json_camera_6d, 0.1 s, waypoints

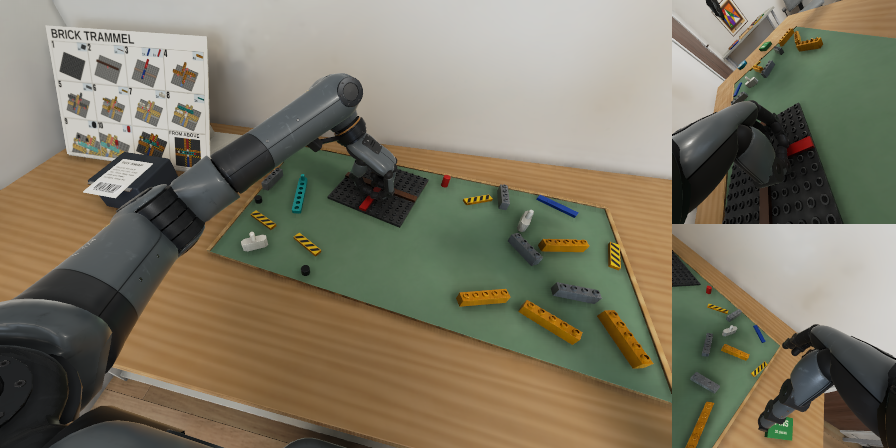R 495 -11 344, 0 68 73, 24 -71 66, 96, tips 17 -13 122, 29 106 123, 6 107 125, -18 107 121. L 80 -62 646, 0 68 73, -94 -25 23, 0, tips 17 -40 106, 24 -51 107, 6 -44 70, -13 -40 62. Base. Camera 455, 0 -68 -73
{"right": {"position": [0.495, -0.011, 0.344], "rotation": [-0.970, -0.177, 0.164, 0.241, -0.710, 0.661], "gripper": 0.096, "thumb": [0.017, -0.013, 0.122], "index": [0.029, 0.106, 0.123], "middle": [0.006, 0.107, 0.125], "ring": [-0.018, 0.107, 0.121]}, "left": {"position": [0.080, -0.062, 0.646], "rotation": [-0.341, 0.689, -0.639, -0.940, -0.248, 0.234], "gripper": 0.000, "thumb": [0.017, -0.040, 0.106], "index": [0.024, -0.051, 0.107], "middle": [0.006, -0.044, 0.070], "ring": [-0.013, -0.040, 0.062]}, "base": [0.000, 0.000, 0.000]}

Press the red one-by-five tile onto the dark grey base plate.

{"right": {"position": [0.494, -0.011, 0.342], "rotation": [-0.970, -0.177, 0.164, 0.241, -0.711, 0.660], "gripper": 0.096, "thumb": [0.017, -0.013, 0.122], "index": [0.029, 0.106, 0.124], "middle": [0.006, 0.107, 0.125], "ring": [-0.018, 0.107, 0.121]}, "left": {"position": [0.068, -0.068, 0.623], "rotation": [-0.344, 0.693, -0.634, -0.939, -0.254, 0.232], "gripper": 0.007, "thumb": [0.017, -0.030, 0.108], "index": [0.025, -0.062, 0.109], "middle": [0.006, -0.044, 0.074], "ring": [-0.013, -0.040, 0.066]}, "base": [0.000, 0.000, 0.001]}
